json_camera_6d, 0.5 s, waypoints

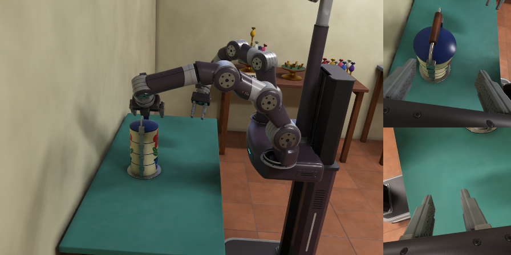R 29 -59 1855, -21 93 -29, -97 -17 15, 42. L -166 -58 1398, -2 34 94, 100 7 -1, 94. Base. Camera 877, 5 -91 -42
{"right": {"position": [0.029, -0.059, 1.855], "rotation": [-0.090, -0.319, -0.944, -0.973, -0.173, 0.151], "gripper": 0.042}, "left": {"position": [-0.166, -0.058, 1.398], "rotation": [0.071, -0.939, 0.337, 0.997, 0.073, -0.006], "gripper": 0.094}, "base": [0.000, 0.000, 0.000]}

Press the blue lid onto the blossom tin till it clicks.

{"right": {"position": [0.029, -0.059, 1.855], "rotation": [-0.090, -0.318, -0.944, -0.973, -0.173, 0.151], "gripper": 0.042}, "left": {"position": [-0.155, -0.048, 1.374], "rotation": [0.070, -0.938, 0.341, 0.997, 0.070, -0.012], "gripper": 0.094}, "base": [0.000, 0.000, 0.000]}
